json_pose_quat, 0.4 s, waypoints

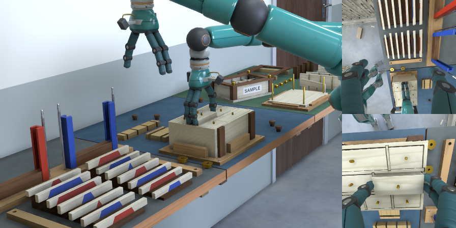R 559 92 123, -2 -1 -100, 26 96 -2, 102, tips 0 -62 146, 12 58 147, -12 57 147. L 620 364 328, 0 0 -100, 91 -41 0, 126, tips 0 75 145, 12 -74 147, -12 -74 147. Base. Camera 24 1688 598, 36 -89 -27, -93 -36 -5
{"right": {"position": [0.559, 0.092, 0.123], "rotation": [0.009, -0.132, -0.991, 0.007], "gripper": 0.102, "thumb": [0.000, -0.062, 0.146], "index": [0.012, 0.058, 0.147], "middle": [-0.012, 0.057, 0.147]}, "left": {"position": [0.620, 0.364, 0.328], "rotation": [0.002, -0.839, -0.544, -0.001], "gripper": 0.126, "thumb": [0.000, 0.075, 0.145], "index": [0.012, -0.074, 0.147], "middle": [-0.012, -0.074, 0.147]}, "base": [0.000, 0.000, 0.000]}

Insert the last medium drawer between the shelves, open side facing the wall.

{"right": {"position": [0.560, 0.092, 0.122], "rotation": [0.008, -0.133, -0.991, 0.007], "gripper": 0.098, "thumb": [0.000, -0.063, 0.146], "index": [0.012, 0.058, 0.148], "middle": [-0.012, 0.057, 0.148]}, "left": {"position": [0.621, 0.364, 0.328]}}
